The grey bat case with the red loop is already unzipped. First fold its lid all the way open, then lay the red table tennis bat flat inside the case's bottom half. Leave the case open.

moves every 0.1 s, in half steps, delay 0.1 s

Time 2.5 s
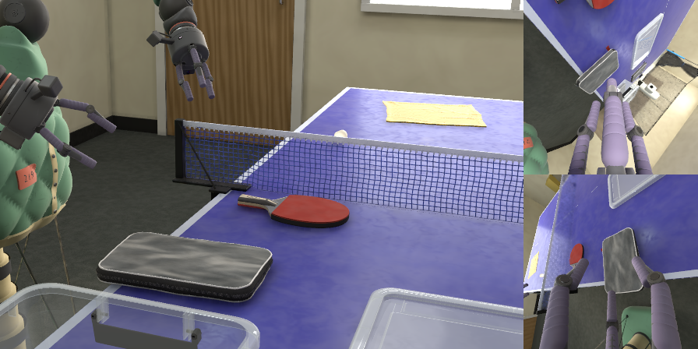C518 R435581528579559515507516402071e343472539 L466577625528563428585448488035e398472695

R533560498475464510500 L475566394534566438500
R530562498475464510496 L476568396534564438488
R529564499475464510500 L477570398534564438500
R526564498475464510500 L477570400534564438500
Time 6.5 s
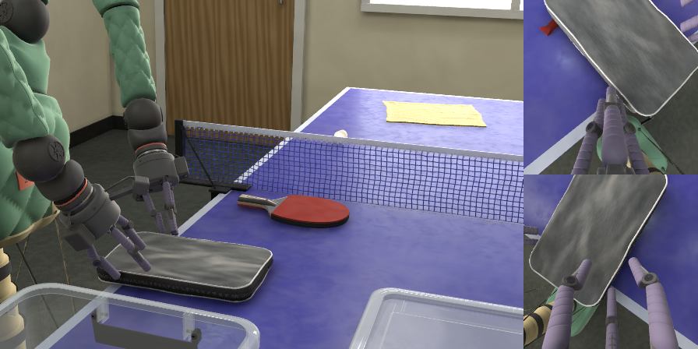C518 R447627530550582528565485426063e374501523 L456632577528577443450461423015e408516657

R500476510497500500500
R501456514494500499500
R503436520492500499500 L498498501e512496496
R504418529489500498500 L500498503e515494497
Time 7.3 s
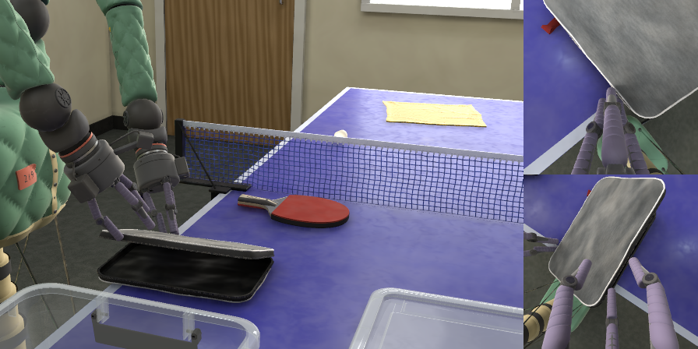C518 R448607536551584516565474428063e368483533 L456632578529577443450461423015e410515657

R521404593484500499500 L499504508
R524416601486500501500 L499506508
R526428607486500501500 L499506508
R529442610487502502500 L498506507
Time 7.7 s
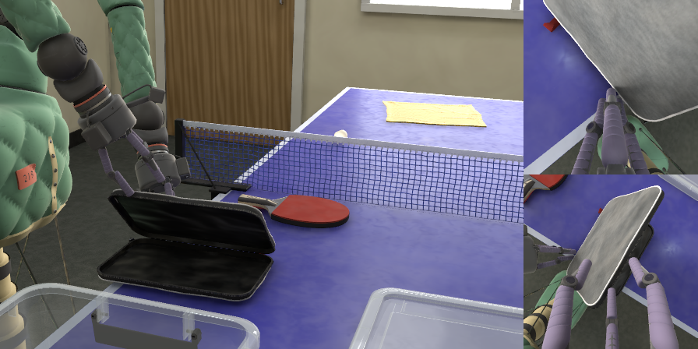C518 R452593550551586508564468431063e369471541 L457633579529577443450461423015e411516657

R531452611487500502500 L498504507
R532462608488500504500 L502484506497502500500
R533472600490500503500 L510450507493502498500
R530480592491500501500 L526418508489500495500
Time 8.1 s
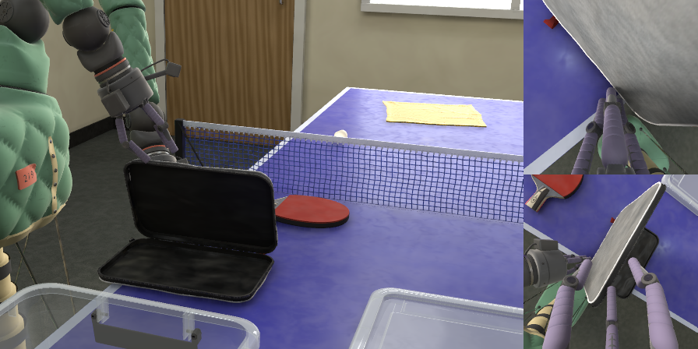C518 R456587566549587500565464433061e373466550 L457633581529576442450460423016e412515658

R525488586491500501500 L542392514485500493500
R522492578491500501500 L551388519485500493500
R517498571491500501500 L558390525485500493500
R510490557 L560396528
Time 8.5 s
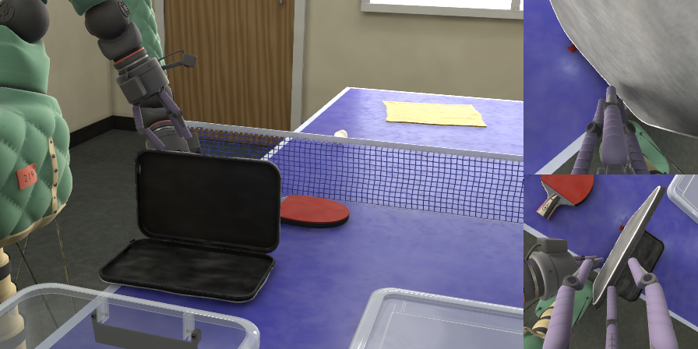C518 R460586579547588496565462435061e379466559 L465616583532571437449457426016e414503664

R499470543 L558404535493500498500
R480450507499502498500 L550424545
R458440469503508498500 L546444556500500500500
R444442427504514495500 L535480568507500502500
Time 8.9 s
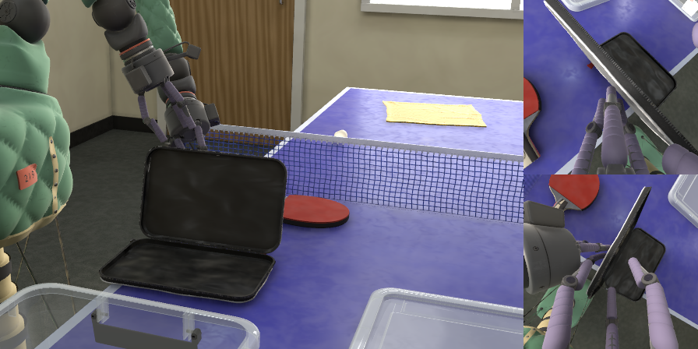C518 R459581582548588494564461434062e375463561 L473604589533568434448455427016e417493670

R438450394505518494500 L526514580508500504500
R436464378505520494500 L519544587511500505500
R437472370505520494500 L516568590508498504500
R441480368505522494500 L508584583508496504500e536552528
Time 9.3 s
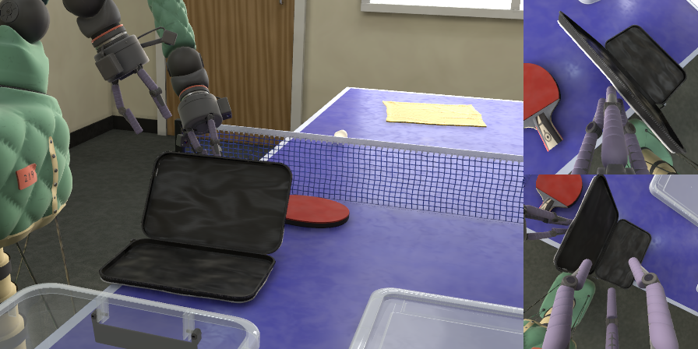C518 R449574565550586492556461427062e360459553 L477608602531572438449457425016e422493676

R441486365505522494500 L503594575507494502500e528562524
R443490364505522494500 L496596560507492502500
R443492364505522494500 L493592548507492502500
R446494368505520494500 L486580535507492502500
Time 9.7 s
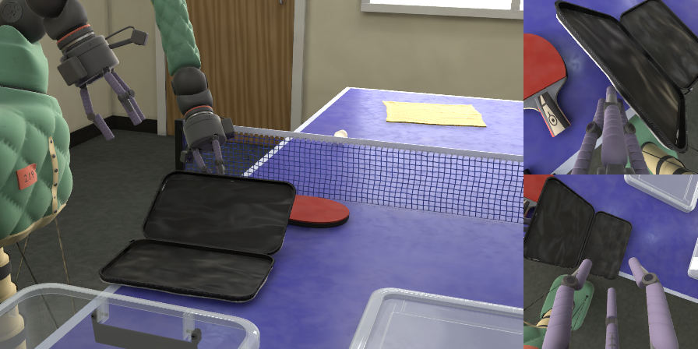C518 R441573544552585489546461420062e348458548 L478623612532574441452459422016e426503679

R449496376505520494500 L483564527507490502500
R458496395504518495500 L486540532
R466496416502514496500 L494514546503492500500
R478496442500510497500 L500500547
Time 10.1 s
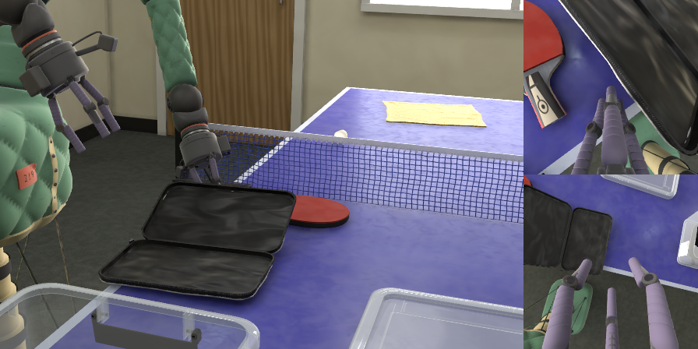C518 R434573526554583487537463415062e342458545 L476632617533576444456460419016e424509680

R486496468
hold
L499496506
R497496500500500500500
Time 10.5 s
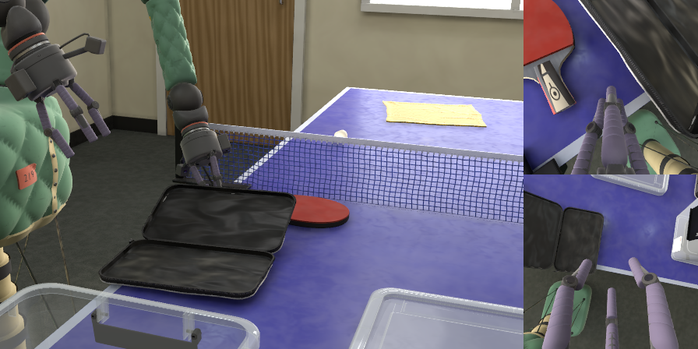C518 R432573522554583485534462414062e341458545 L476631621534576445457460419016e424508683

R498496501
hold
hold
hold
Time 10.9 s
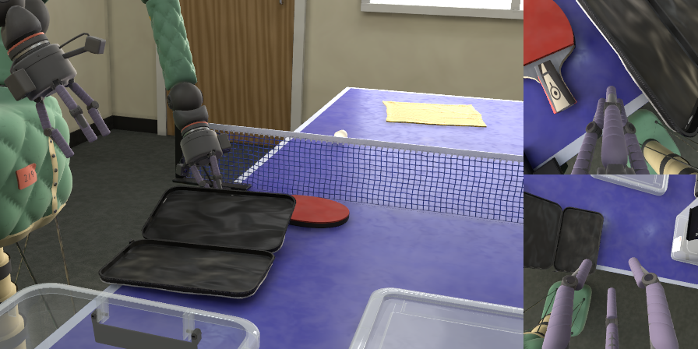C518 R432573522554583485534462414062e341458545 L476631622534576445457460419016e424508683

hold
hold
hold
hold
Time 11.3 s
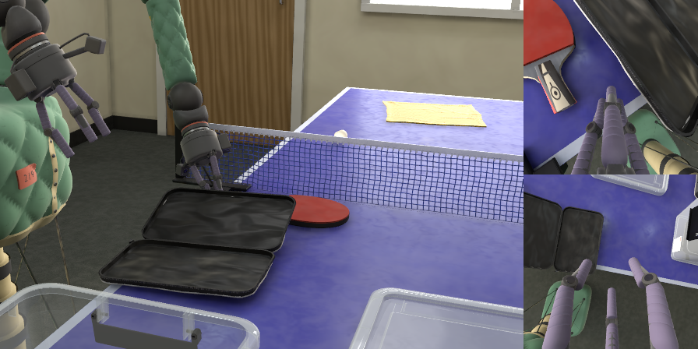C518 R432573522554583485535462414062e341458545 L476631622534576445457460419016e424508683

hold
hold
hold
hold
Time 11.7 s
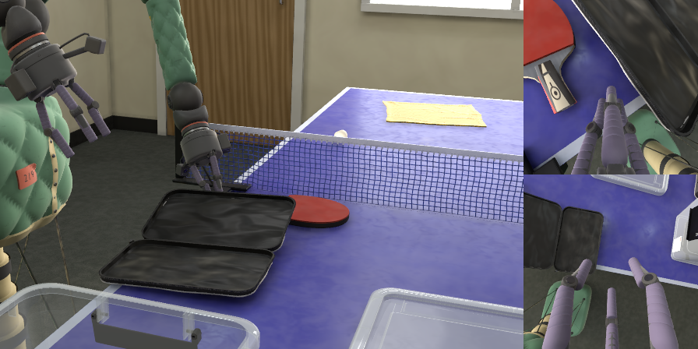C518 R432573522554583485535462414062e341458545 L476631622534576445457460419016e424508683

hold
hold
hold
hold
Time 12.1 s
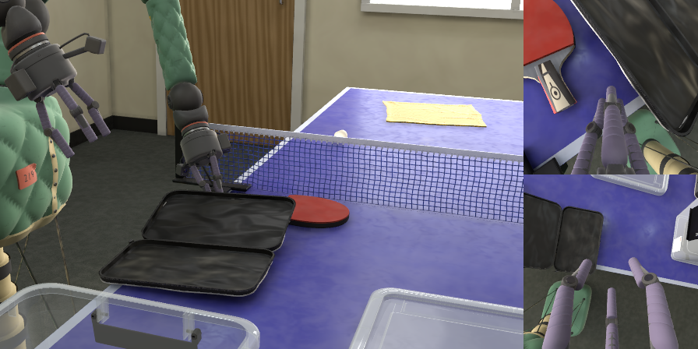C518 R432573522554583485534462414062e341458545 L476631622534576445457460419016e424508683

hold
L506490505501488504509
L513480511503474510526
L526470518503456518500
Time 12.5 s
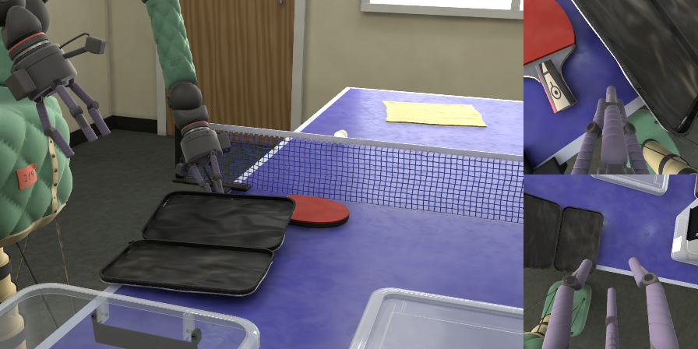C518 R432573522554583485535462414062e341458545 L477631622535577447462460417016e423507682

L533462525505442524540
L540462531504432526535
L544462533504426529528
L545468534504426529500e456508477
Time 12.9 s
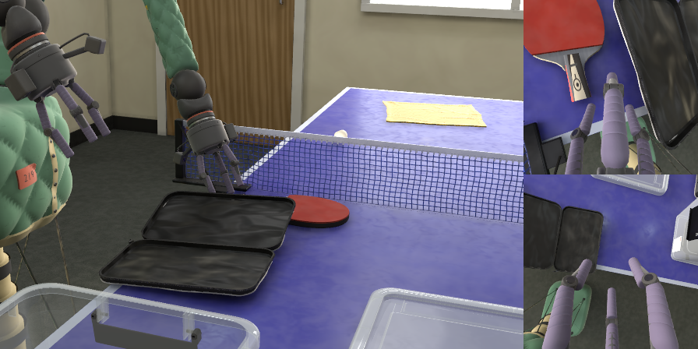C518 R432573522554583485535462414062e341458545 L483625626540583461497459409068e417504680

L546474536504426529500e468518476
L546482536504430526500e484522477
L542488534505436524500
L537494530504448519500
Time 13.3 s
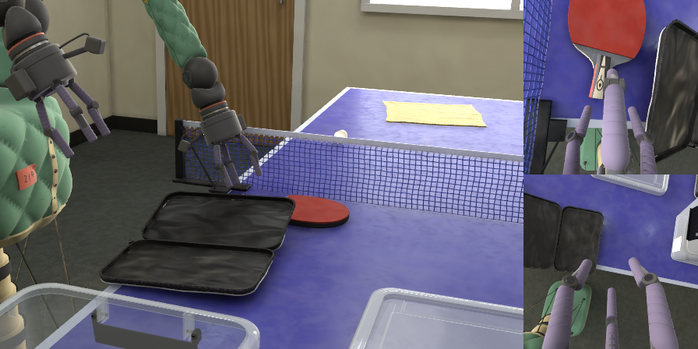C518 R432573522554583485534462414062e340459545 L490622632538590478537464415069e414506677

L526498523503460515500
L518498514501474509500
hold
hold
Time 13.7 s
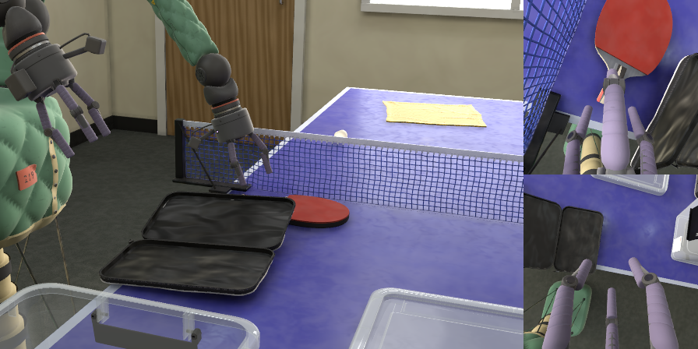C518 R432573522554583485534462414062e340459545 L494622634535593486554468422069e416508675

hold
hold
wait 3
L506516501505500511500
L512534499508498521500
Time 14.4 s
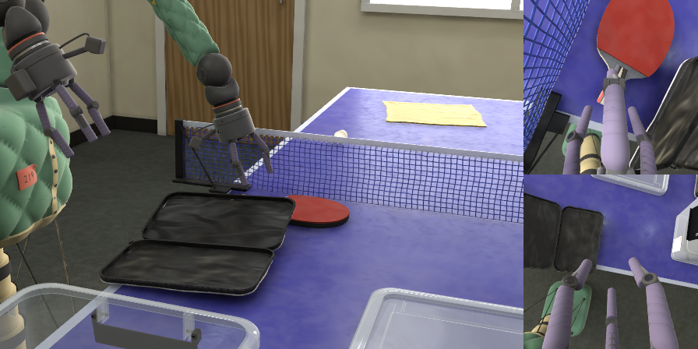C518 R432573522554583485534462414062e340459545 L494623635535593487555469423069e416508675

L516552498511498529500
L512558496511498532500
L504552499511500529500
L499540498508500521500
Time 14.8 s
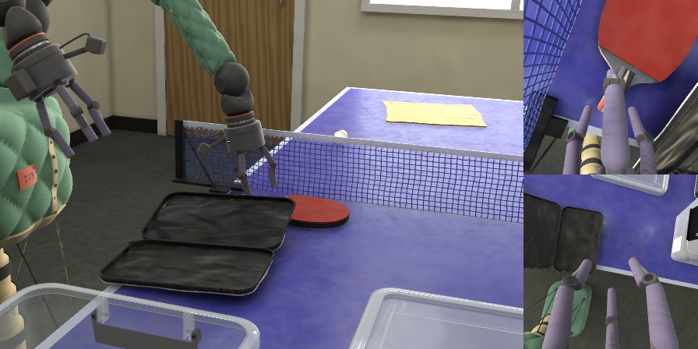C518 R432573522554583485535462414062e340459545 L497632634519598493560483422069e427514670

L498526501505500514500
L497514502
hold
L498500501
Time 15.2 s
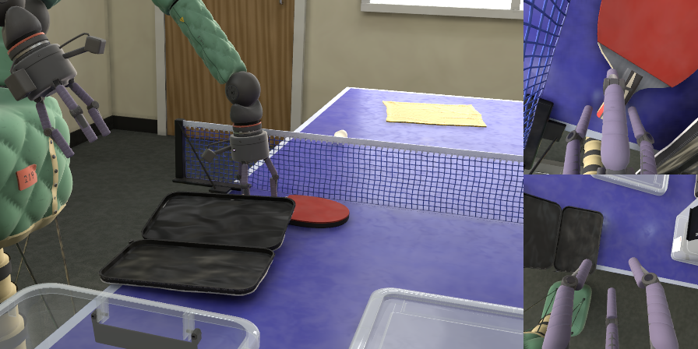C518 R432573522554583485534462414062e340459545 L497635634513599495560488421069e430517669

hold
L498498501500500500460
L498498501500500500460
L498498501500500500460
hold
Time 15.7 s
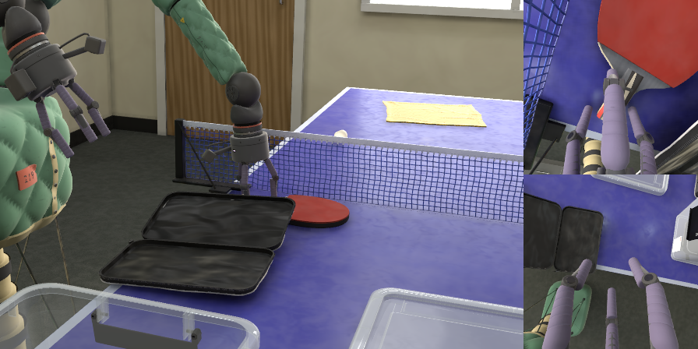C518 R432573522554583485534462414062e340459545 L497635634513599495561488421068e430518669

L496498501500500500460
L493502500501500502460
L496502501501500502490
L496494501500500503490
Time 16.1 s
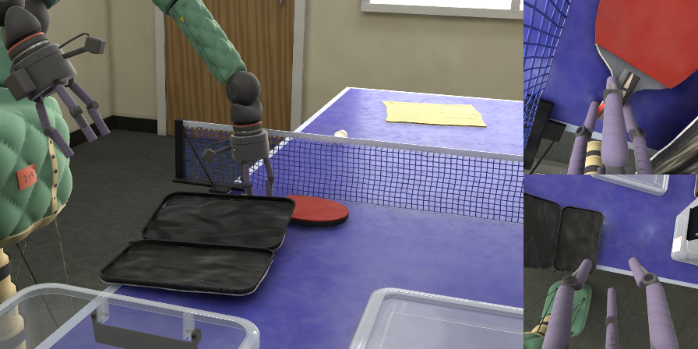C518 R432573522554583486534462414062e340459545 L497635634514599495560488421045e430517669

L496482501498500501490e493498500
L494460502498500497500
L497440502496500491500
L500444503496500488500
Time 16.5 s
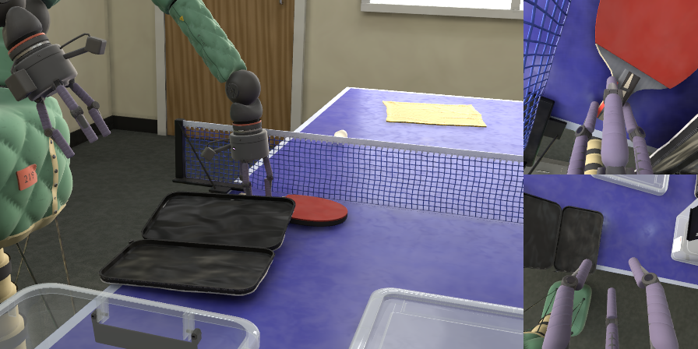C518 R432573522554583486535462414062e340458545 L496632634513599495561488421045e428515669

L498462501
hold
hold
hold
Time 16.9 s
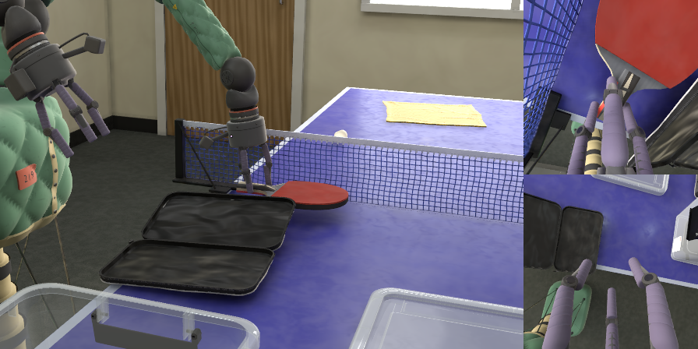C518 R432573522554583485534462414062e340458545 L497627634517598494560484421045e426512670

hold
hold
hold
L490478490495500489500
L481458477493500480500
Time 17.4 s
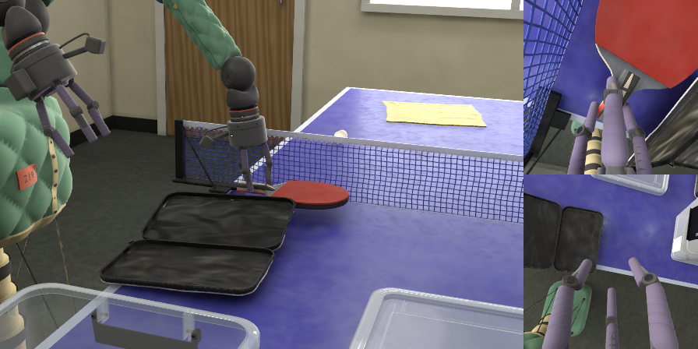C518 R432573522554583485534462414062e340458545 L497627634517598494560484421045e425511671

L465438452491498474500
L452426431491498474500
L441430409490496475500
L437438400491496477500
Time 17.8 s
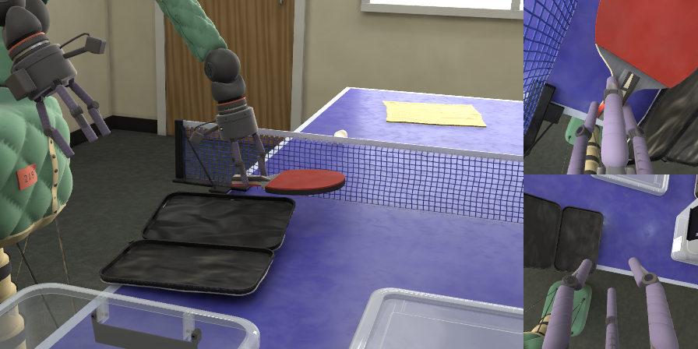C518 R432573522554583485535462414062e340458545 L491618627530595490558474423045e415504670

L431450392492496479500e444474467
L428458391493498480500e459476461
L428466387493498483500e471478454
L426472385493498488500e477484448
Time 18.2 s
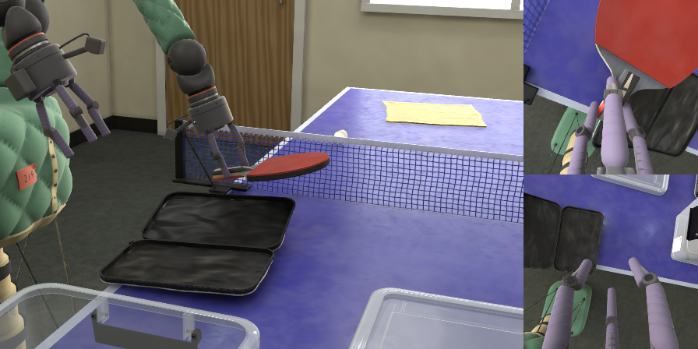C518 R432573522554583485534463414062e341458545 L481611610540591488556465425045e407500664

L426478385495498489500e481492440
L426484385497498492500e482498434
L426490385498498497500e483508429
L428496384497496500500
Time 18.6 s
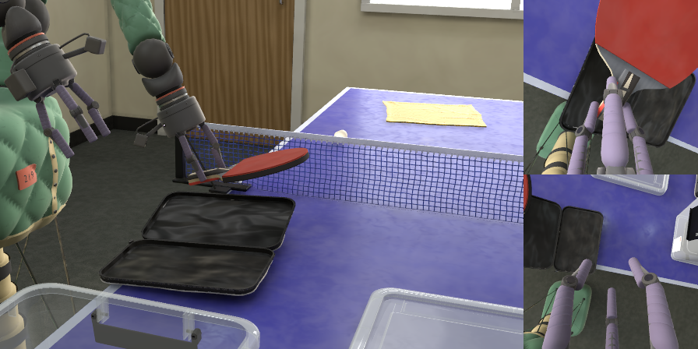C518 R432573522554583485535462414062e341458545 L470608592545588486555460427045e403499655

L428502384500496503500
L429510386500496507500
L430520387501498509500
L433530391501498512500
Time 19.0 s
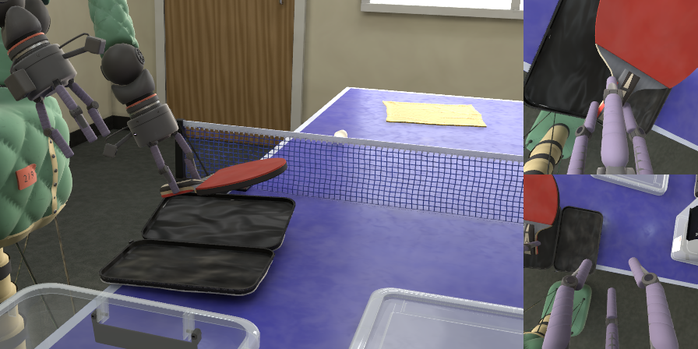C518 R432573521554583485534462414062e341458545 L459609573543589488558462428045e402502641

L437540400503498515500e498542410
L445548414503498518500
L460550435504498519500
L473544456504498519500
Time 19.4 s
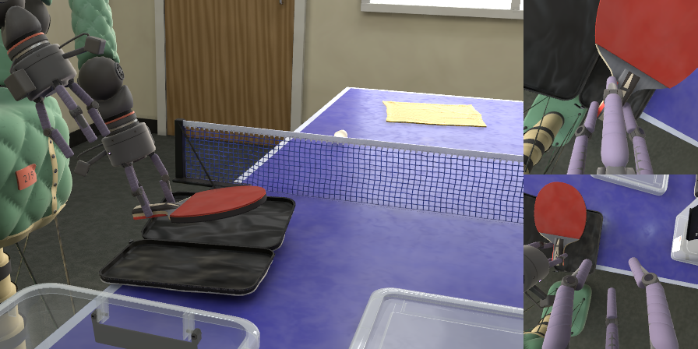C518 R432573521554583485534463414062e340458545 L450616558535593491562469428045e402508628

L485530476502500513500
hold
L496502498
hold
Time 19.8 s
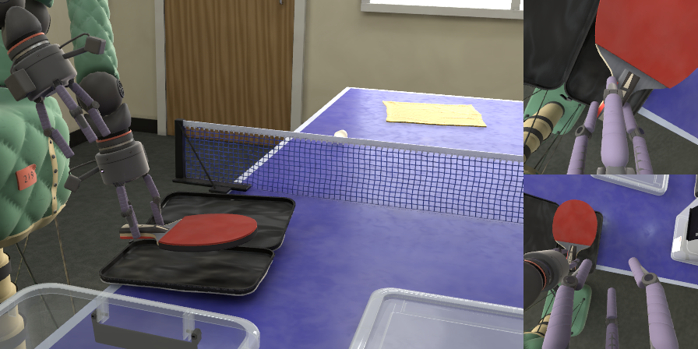C518 R432573521554583486535463414062e340458545 L447621553528596493565476428045e404511624

hold
hold
L501514502501500504500
L501534502501500509500
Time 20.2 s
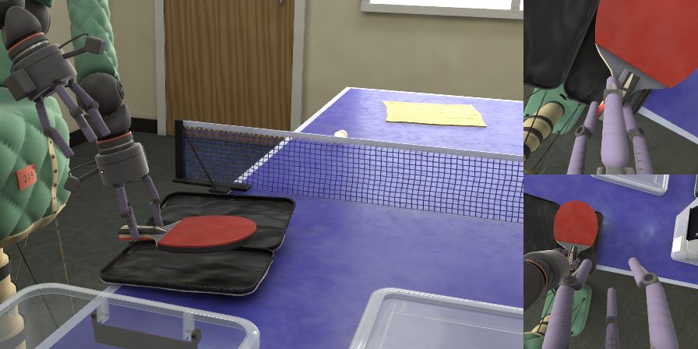C518 R432573522554583486534463414062e340458545 L447621553528596493564476427045e404511623

L502554503503500515500
L501560502503500515500
L501550502502500513500
L498536501501500509500
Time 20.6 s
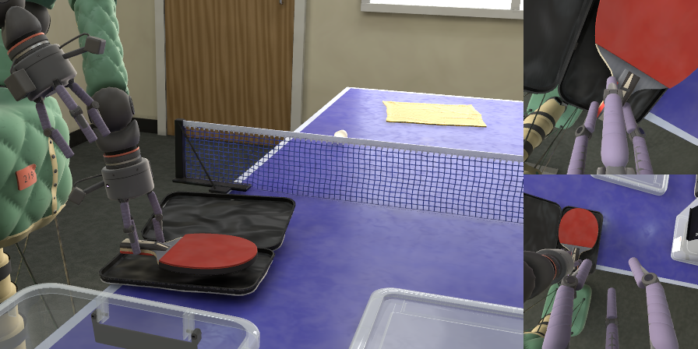C518 R432573521554583486534463414062e340458545 L448630553519598495566483427045e409517620

L498520504
hold
hold
hold
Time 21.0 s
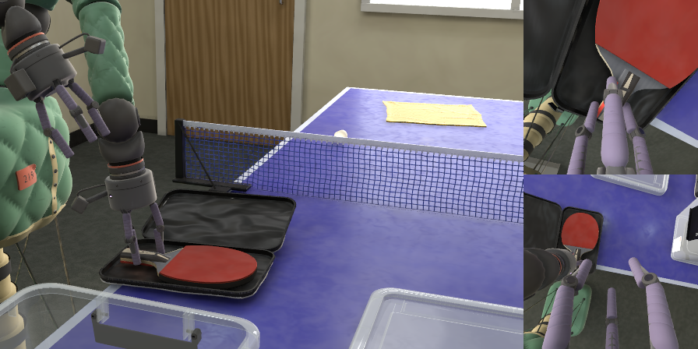C518 R432573522554583486535463414062e340458545 L448633553517598495566485427045e410519619

L498496501498498501500
hold
L500496503
hold
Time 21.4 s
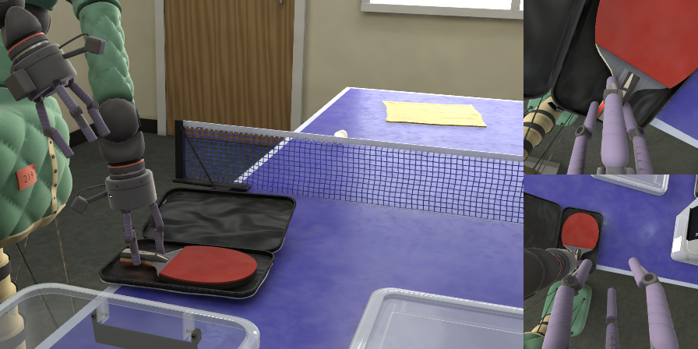C518 R432573522554583486535463414062e340458545 L448633553517598495567485427045e410519619

hold
hold
hold
hold
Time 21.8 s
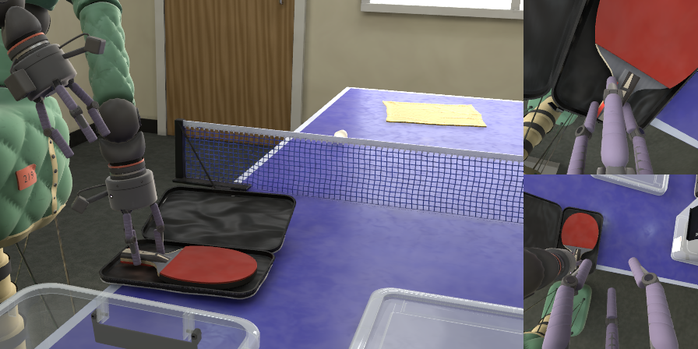C518 R432573522554583486535463414062e340458545 L448633553517598495567485427045e410519619

hold
L500498503501500502511
hold
hold
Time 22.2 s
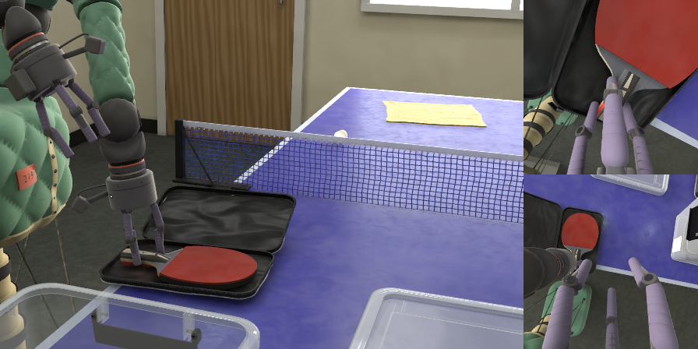C518 R432573522554583486535463414062e340458545 L448634553516599496567486427045e410519619

hold
hold
hold
L500484503
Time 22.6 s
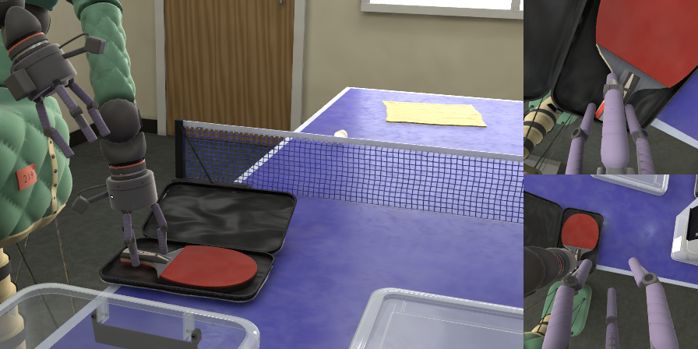C518 R432573522554583486535463414062e340458545 L448634553516599496567486427056e410519619

L498460501
L499428506499500496504e486460518
L501400512497500490500e475440533
L503384528495500484509
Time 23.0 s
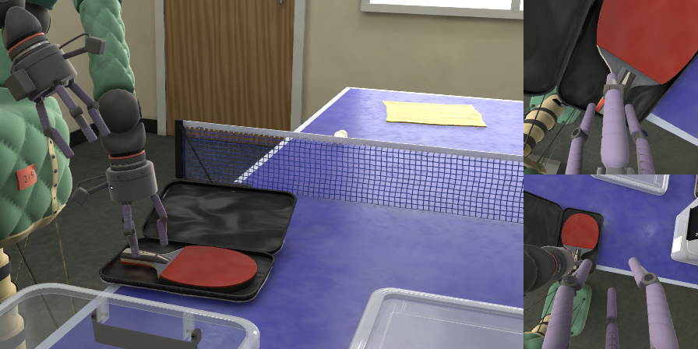C518 R432573521554583486535463414062e340458545 L448626553518598495567484427056e408514621

L505376548495500479500
L506382572494500478513
L508394593495500476500
L511410611494500475503
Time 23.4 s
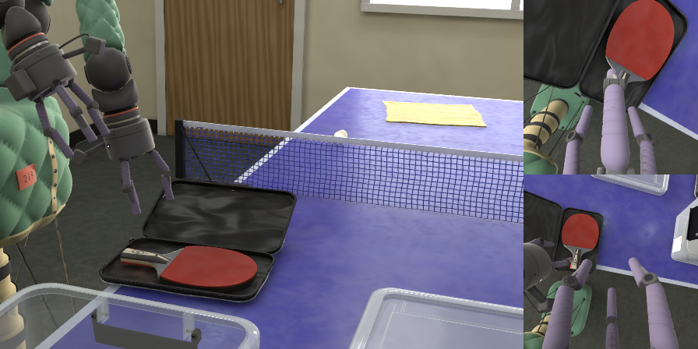C518 R432573522554583486535463414062e341458545 L449607562529595492564474428069e402500634

L512424622494500475500
L511440628495498476500e453458619
L510452626495498479500e453468616
L510466612496498481500e462472597
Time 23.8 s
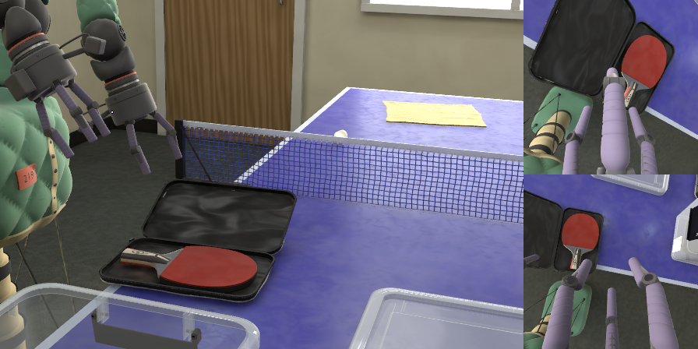C518 R432573522554583486535463414062e341458545 L451597581541590488560463429072e395491653

L507476591497500485500e474476573
L506486565499500488500
L503492538
hold
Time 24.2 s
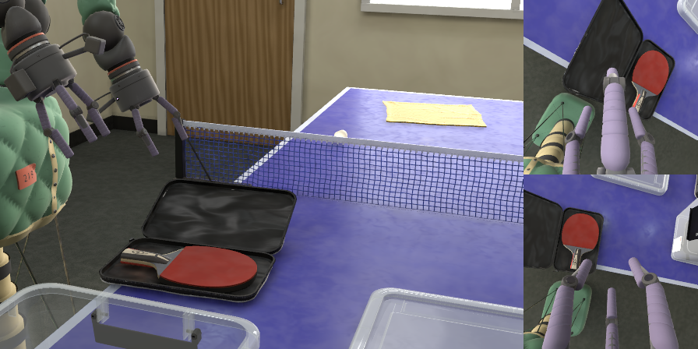C518 R432573522554583486535463414062e341458544 L452594593548587487557458430072e391488663

R498496501
hold
hold
hold
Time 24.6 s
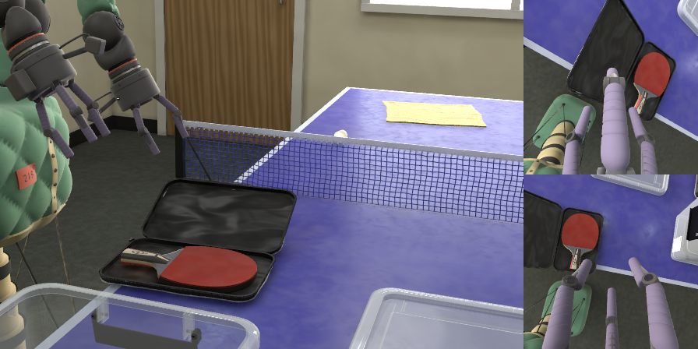C518 R432573521554583486535463414062e341458544 L452594593548587487557458430072e391488663

hold
hold
hold
hold
